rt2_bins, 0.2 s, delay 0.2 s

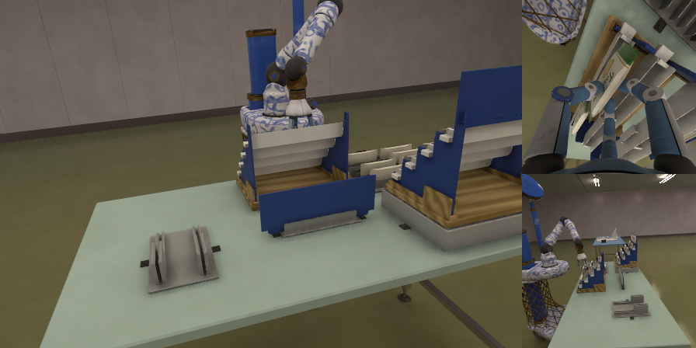R 407 -43 133, 9 0 -100, 100 -2 9, 26, tips 0 -19 146, 19 12 148, -18 12 148. Base. Camera 1552 -500 492, -90 24 -36, 28 96 -7

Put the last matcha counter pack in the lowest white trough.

0 130 127 126 127 123 128 236 128 128 128 128 128 128 128 128 128 128 128 128
